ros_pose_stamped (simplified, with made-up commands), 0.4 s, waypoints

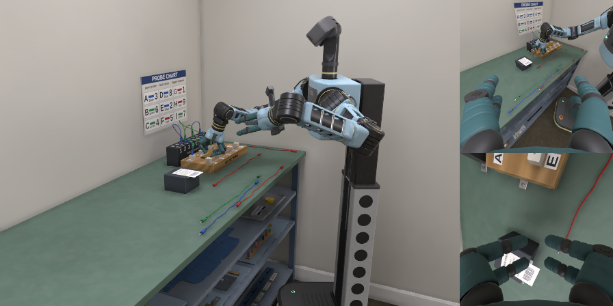R 555 -105 126, 32 -13 -94, -94 9 -33, 20, tips 19 -18 109, 19 19 109, -19 19 109, -19 -18 109. L 362 462 392, 31 -86 -41, -94 -34 0, 112, tips 19 66 131, 19 -66 131, -19 -66 131, -19 66 131. Base. Camera 443 1759 685, 1 -96 -28, -100 -1 0
right_pose: {position: {x: 0.5548, y: -0.1047, z: 0.1261}, orientation: {x: -0.655, y: 0.735, z: -0.156, w: 0.080}}
right_gripper: {position: 0.0205}
right_thumb: {thumb_x: 0.0186, thumb_y: -0.0182, thumb_z: 0.1090}
right_index: {index_x: 0.0186, index_y: 0.0185, index_z: 0.1090}
right_middle: {middle_x: -0.0186, middle_y: 0.0188, middle_z: 0.1090}
right_ring: {ring_x: -0.0186, ring_y: -0.0183, ring_z: 0.1090}
left_pose: {position: {x: 0.3616, y: 0.4616, z: 0.3915}, orientation: {x: 0.686, y: -0.481, z: 0.448, w: 0.312}}
left_gripper: {position: 0.1117}
left_thumb: {thumb_x: 0.0186, thumb_y: 0.0660, thumb_z: 0.1311}
left_index: {index_x: 0.0186, index_y: -0.0661, index_z: 0.1311}
left_middle: {middle_x: -0.0186, middle_y: -0.0661, middle_z: 0.1311}
left_ring: {ring_x: -0.0186, ring_y: 0.0661, ring_z: 0.1310}
base: {forward: 0.0000, left: 0.0000, turn_left: 0.000}

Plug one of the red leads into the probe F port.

right_pose: {position: {x: 0.5112, y: -0.0356, z: 0.0599}, orientation: {x: -0.538, y: 0.843, z: 0.000, w: 0.002}}
right_gripper: {position: 0.0209}
right_index: {index_x: 0.0186, index_y: 0.0190, index_z: 0.1089}
right_middle: {middle_x: -0.0186, middle_y: 0.0188, middle_z: 0.1091}
right_ring: {ring_x: -0.0186, ring_y: -0.0189, ring_z: 0.1086}
left_pose: {position: {x: 0.3616, y: 0.4617, z: 0.3915}, orientation: {x: 0.686, y: -0.481, z: 0.448, w: 0.312}}
left_thumb: {thumb_x: 0.0186, thumb_y: 0.0661, thumb_z: 0.1310}
